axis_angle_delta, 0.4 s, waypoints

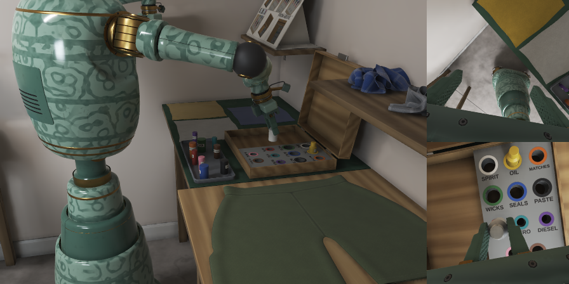R 491 -390 112, 30 -17 -94, -49 -87 0, 29. L 492 269 340, 0 0 -100, 0 -100 0, 110. Base. Camera -628 -1202 630, 66 65 -38, 70 -71 -1

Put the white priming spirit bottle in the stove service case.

right position: 10.6 -6.2 -0.5; rotation: -0.45 -0.88 -0.14 0.3; gripper: 2.6
base: 0.0 0.0 0.0
